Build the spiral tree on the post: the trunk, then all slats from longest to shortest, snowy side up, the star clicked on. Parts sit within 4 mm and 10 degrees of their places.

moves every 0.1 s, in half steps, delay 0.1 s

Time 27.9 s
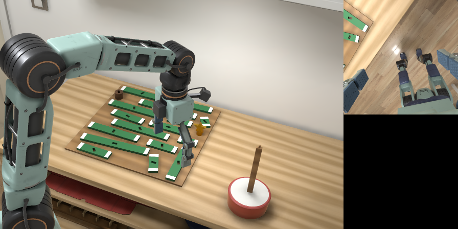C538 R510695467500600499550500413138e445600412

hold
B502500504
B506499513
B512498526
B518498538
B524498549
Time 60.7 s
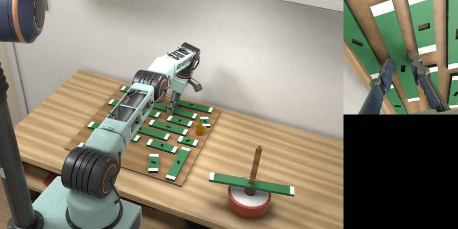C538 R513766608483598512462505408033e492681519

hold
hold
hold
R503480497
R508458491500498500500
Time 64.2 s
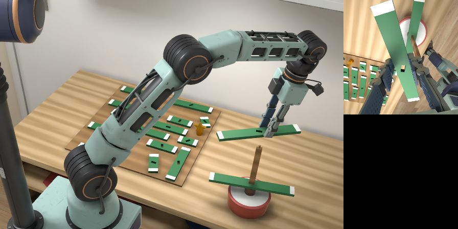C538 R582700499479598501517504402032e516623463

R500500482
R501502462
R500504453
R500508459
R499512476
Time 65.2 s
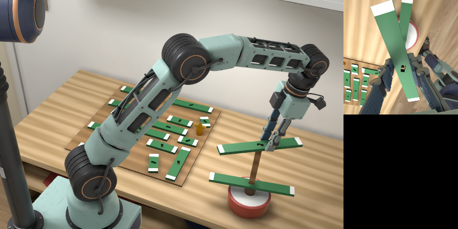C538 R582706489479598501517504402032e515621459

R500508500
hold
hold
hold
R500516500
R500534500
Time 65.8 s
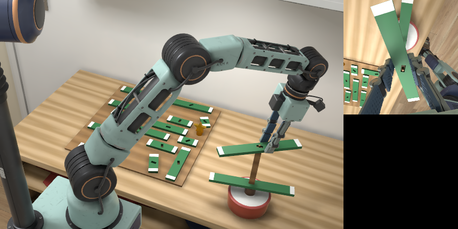C538 R582708489479598501517504402032e515621459

R499554502
R499568502
R500576500e520518501
R501576498
R501576498500502500500
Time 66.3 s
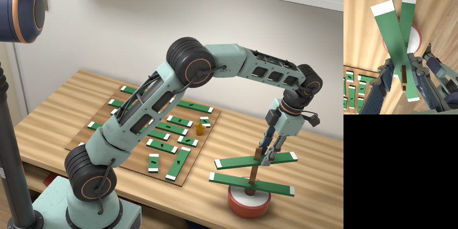C538 R582726489478598500518504402032e519625460

R500574503
R499564502
R500550500
R500534500
R500522500
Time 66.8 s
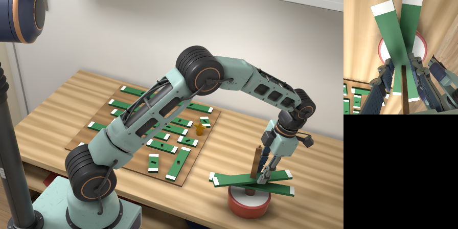C538 R582741489478598501517504402032e524631462

R500510500
hold
hold
R500500500500500500510
hold
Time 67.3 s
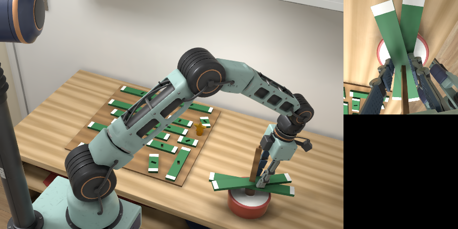C538 R582743489479598501517504402033e524631462

hold
hold
R509494502
R522486508
R530476517500502500500
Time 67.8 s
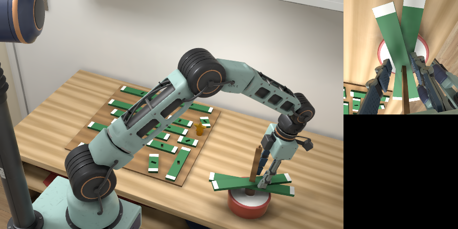C538 R584742490479598501517504402043e525632462

R527470530500504500500
R511470546500506500500
R486476561500508500500
R461486569497510500500
R442490577497512500500
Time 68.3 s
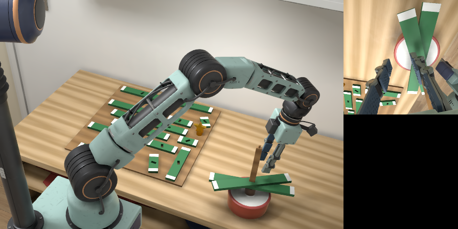C538 R582735505479598501509503400043e524634468

R430498575500514500500
R426502571500514500500
R421506567500512500500
R420508566500512500500
R419510563499514502500
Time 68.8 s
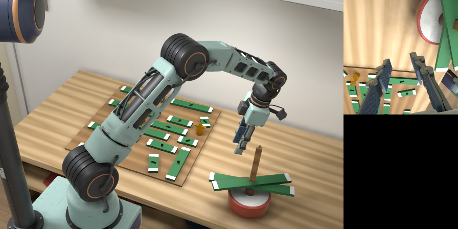C538 R561736524480598503497502400043e512627476

R419512560499514502500
R418514562500512500500
R416514561500512500500
R416516558499512502500
R416516558499512502500
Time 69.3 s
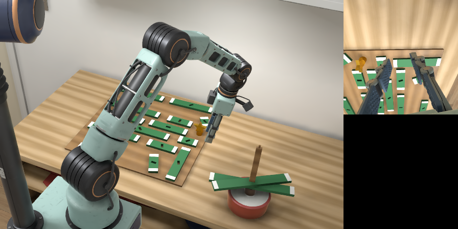C538 R540740539480598504486501401043e502625483

R417518556500514500500
R414520556500514500500
R416520555499512502500
R416522555499512502500
R417524553500512500500
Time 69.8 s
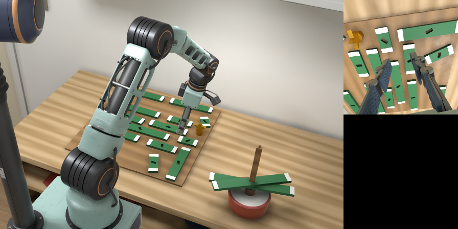C538 R517746555480598505473500404043e492625491

R417524553500512500500
R417526551500512500500
R417530551500512500500
R425532547500508500500
R436532540500504500500e481522529
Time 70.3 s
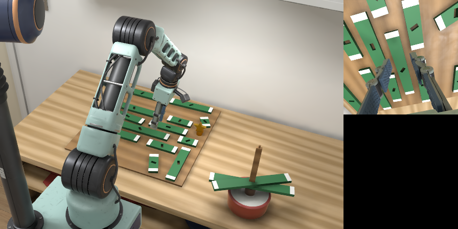C538 R492754570482598507463499407043e481630500

R452530530502502501500e491520521
R470526517
R486520507
hold
R500500500
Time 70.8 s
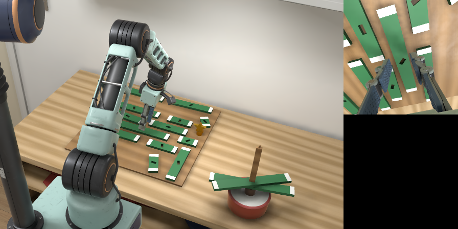C538 R487759574481598507463500407043e480634504

hold
hold
R500510500
R500522500
R500528500
R500526500
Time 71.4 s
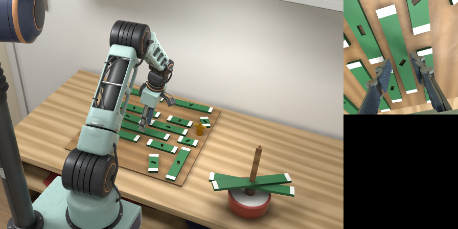C538 R487763574481598507463500407043e480636505

R500520500
R500516500
hold
R500502500
R500500500500500500480
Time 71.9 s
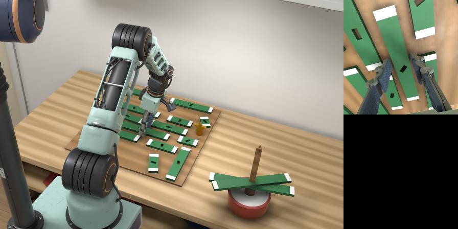C538 R487767574481598507463500407043e481638507

hold
hold
hold
hold
hold
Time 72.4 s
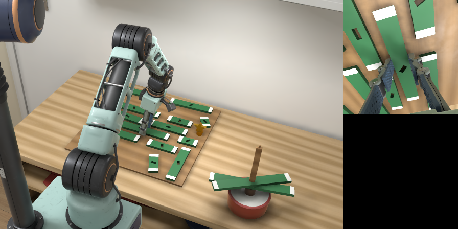C538 R487767574481598507463500407032e481638507

hold
hold
R503480497
R509458492500498500500
R525438479500490500500
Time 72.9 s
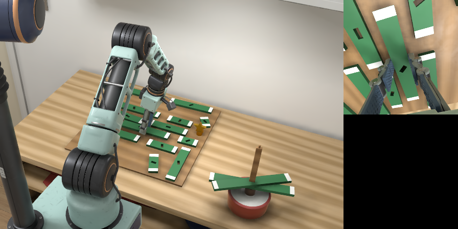C538 R487762573481598507463500407032e481635505

R542428465500484500500
R555426455499478502500
R563432448499476502500
R567438447498474499500
R570440444498474499500
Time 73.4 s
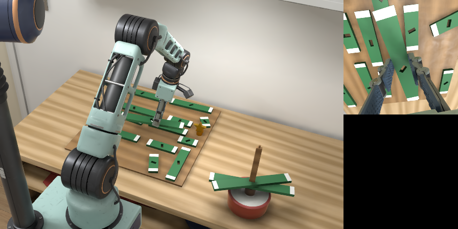C538 R505741559480598503486500401032e486624492

R570442441497474500500
R571446442499476502500
R572448441500476500500
R572450441500474500500
R574450442498474499500
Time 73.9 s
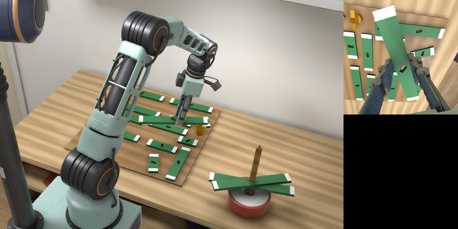C538 R523728544479598499507500400032e492618481

R574452442497476500500
R574454439498476499500
R574456439500474500500
R575456440500474500500
R577456439498476499500
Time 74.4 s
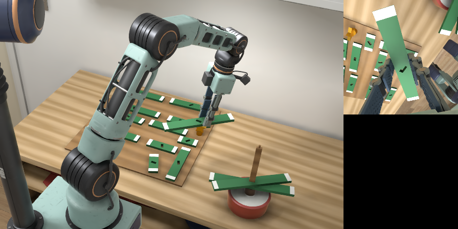C538 R545714526481598493533500406032e498616473

R578458437498476499500
R575460437499476502500
R578464437499476502500
R578466437498478499500
R570470444498484499500
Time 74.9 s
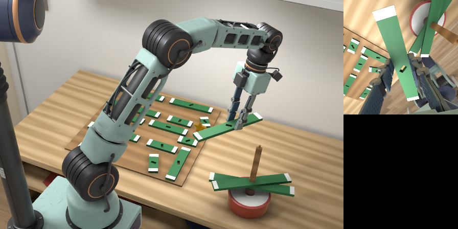C538 R566703508482598488553499415032e506618468

R559478450
R545488464
R529494477
R515498489
hold
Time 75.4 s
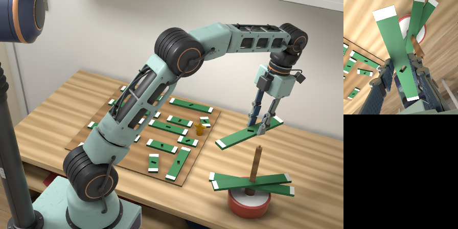C538 R575701501482598488554499416032e511621466

hold
hold
R507498488
R514500473501500498500
R521502463
R522504461
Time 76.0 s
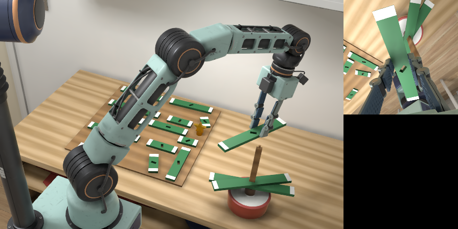C538 R577701497483598488554499416032e512621464

R520508470
R512512482
R505512491498500499500
R501512496
R500512500
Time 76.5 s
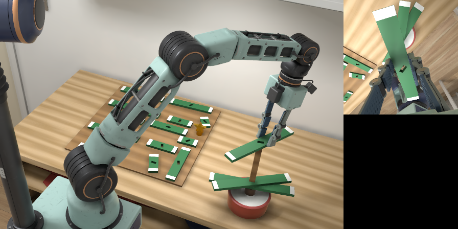C538 R581704491483598488554499416032e513621463

R500514500
R500514500
R500512500
R500508500
hold
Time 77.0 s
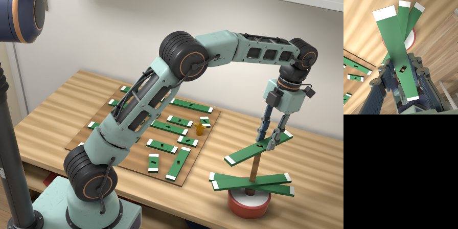C538 R581707491483598488554499416032e514622463

hold
hold
R499518502
R499540502
R500566500
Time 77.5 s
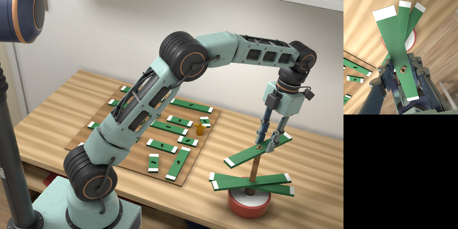C538 R581713491483598488554499416032e514622464

R502580501
R500588500
R500588500500500500500
R500578500
R500564500e520520501
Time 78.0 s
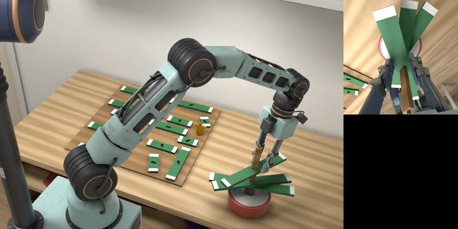C538 R581736491483598487554499416032e520629467

R500546500
R500528500
R499514502
hold
hold
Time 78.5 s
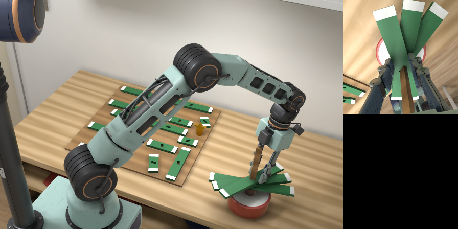C538 R581741491483598487554499416032e522631467

R500500500500500500510
hold
hold
hold
R502490504
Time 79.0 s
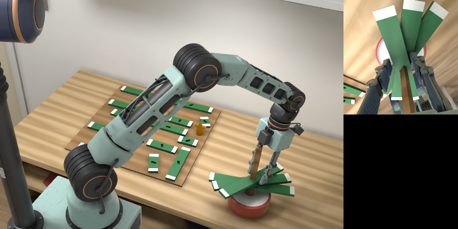C538 R581741491483598487554499416043e522631467

R507474511
R504458527500504500500
R494448545500510500500
R476450563500514500500
R458460577500516500500
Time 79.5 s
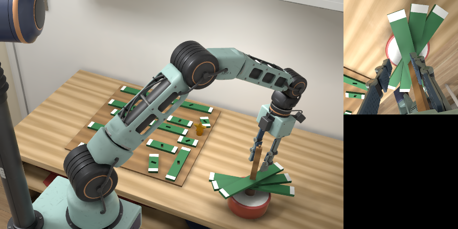C538 R579730501482598489548499413043e519630469

R444474583500518500500
R437484586502520501500
R434494583502520501500
R433502582502520501500
R428506581500520500500
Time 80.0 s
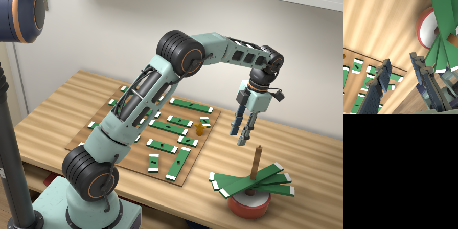C538 R560727526481598493530499405043e511627478

R428508578500520500500
R428510578502520501500
R427512579502520501500
R425516578500520500500
R425518575500520500500
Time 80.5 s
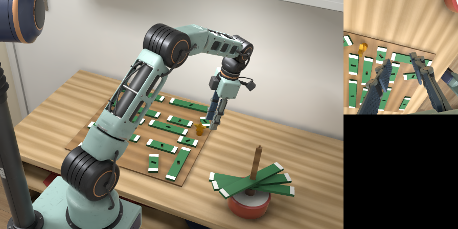C538 R542730546480598496513499401043e502628487

R425520575502520501500
R429522574502520501500
R427522572502520501500
R426524574501520498500
R425524573500520500500
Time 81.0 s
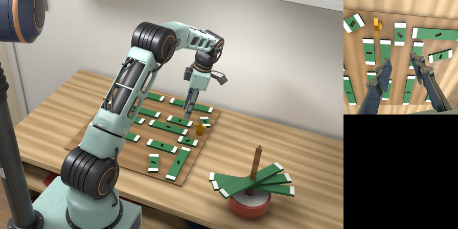C538 R519736568480598500492499400043e494632497

R425526573502520501500
R426528571503520500500
R425530573503520500500
R426532571502518501500
R426534571502520501500
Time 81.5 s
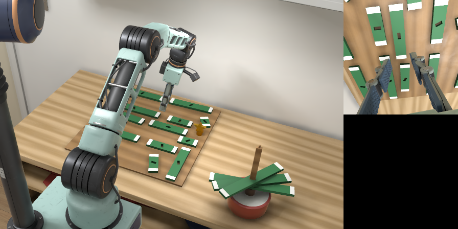C538 R500744586480598504475499403043e485641508

R428536568500518500500
R428538568501516498500
R432542563503512500500
R441540555
R457536540502502501500
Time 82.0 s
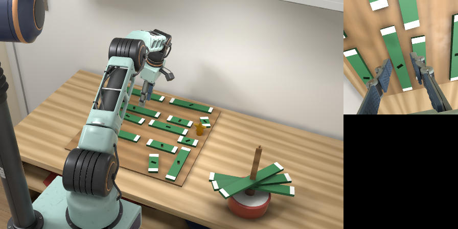C538 R482755604481598507463499407043e475657518

R472530524
R488520511
hold
R499502502
hold
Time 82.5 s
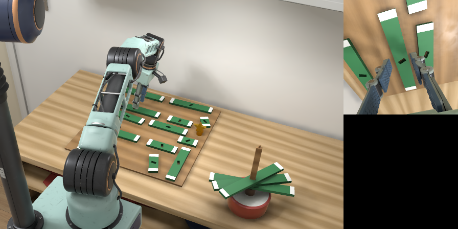C538 R478759607481598507463500407043e474662520

hold
R501510498
R501522498
R500530500
R500526503
R502522501
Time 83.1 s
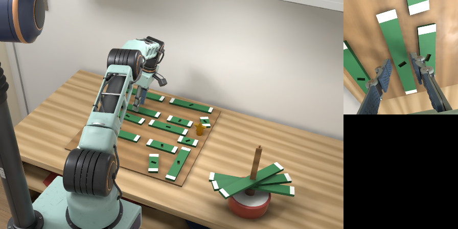C538 R478764607481598507463499407043e474666521

R500516500
R500508500
hold
R500500500
R500500500500500500480
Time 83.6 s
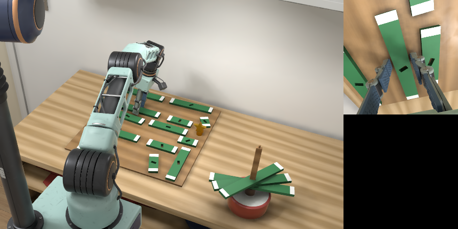C538 R478767607481598507463500407043e474667521

hold
hold
hold
hold
hold
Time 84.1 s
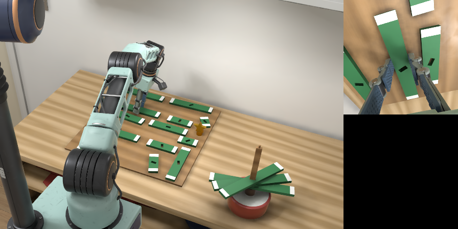C538 R478767607481598507463500407032e474667521

hold
hold
R503480497
R508460491500498500500
R524440474501490498500
R541434453500482500500
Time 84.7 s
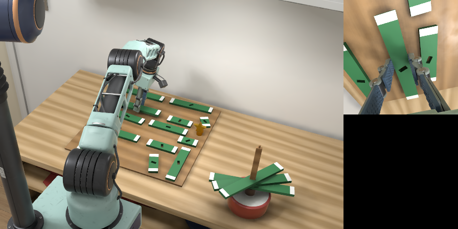C538 R479761606481598507464500407032e475659519

R552432440499476502500
R558440433497470500500
R562444432497468500500
R563446430497470500500
R564450429498470499500
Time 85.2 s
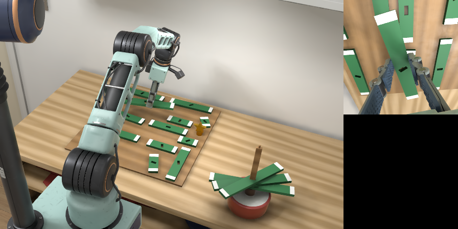C538 R496743587480598502492500400032e483641508

R565452427498470499500
R564454426499470502500
R567456425499468502500
R565456427497468500500
R567456425498470499500
